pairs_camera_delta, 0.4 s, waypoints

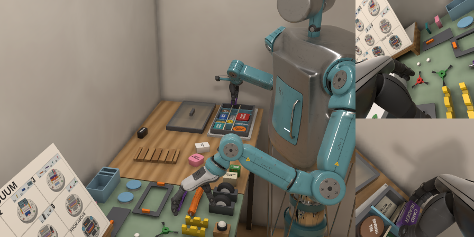R 284 -97 2071, 2 90 43, 25 -42 87, 47, tips 14 15 124, 24 77 126, 7 77 125. L 50 262 1223, 3 90 43, 98 -12 18, 96, tips 15 12 123, 21 -106 124, 4 -106 125. Base. Camera 1668, -3 -90 -43

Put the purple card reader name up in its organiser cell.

R: position x=+13 y=+3 z=+12 rotation rx=+0.3 ry=+1.5 rz=+0.0 grip=-15 thumb thumb_x=+2 thumb_y=+11 thumb_z=-1 index index_x=+0 index_y=-5 index_z=-1 middle middle_x=+0 middle_y=-5 middle_z=-1 | L: position x=+0 y=+0 z=+0 | base forward=+0 left=+0 turn_left=+0.0
